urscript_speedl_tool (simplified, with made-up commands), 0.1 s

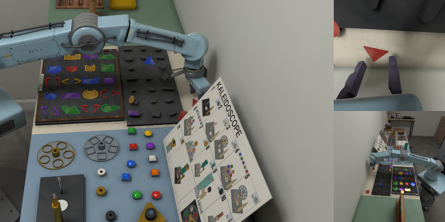R 163 837 1021, 12 99 6, -43 0 90, 46. Base. Camera 1672, 6 68 73, 100 -8 0

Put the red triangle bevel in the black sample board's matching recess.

speedl(in_tool([-0.001, -0.001, 0.035, 0.02, 0.11, 0.00]), a=5)
rq_move(92)
set_base([0.000, 0.000, 0.00])
